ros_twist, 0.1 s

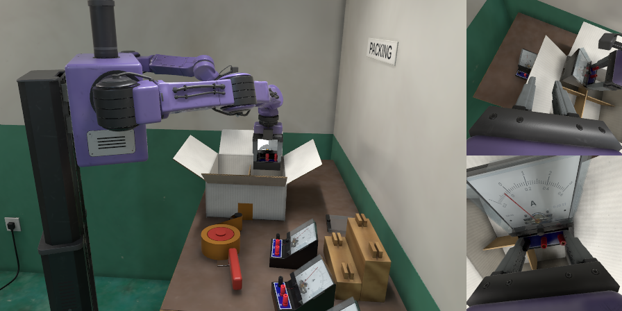R 554 86 158, 1 3 -100, 92 -39 0, 73. L 510 289 281, 60 -13 -79, -20 -98 0, 34. Base. Camera 63 -1099 601, 28 90 -32, 96 -29 1

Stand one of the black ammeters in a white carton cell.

right_twist: {linear: {x: 0.003, y: 0.002, z: -0.183}, angular: {x: 0.00, y: 0.00, z: 0.00}}
right_gripper: {position: 0.063}
left_twist: {linear: {x: 0.000, y: 0.000, z: 0.000}, angular: {x: 0.00, y: 0.00, z: 0.00}}
left_gripper: {position: 0.034}
cmd_vel: {linear: {x: 0.000, y: 0.000}, angular: {z: 0.00}}
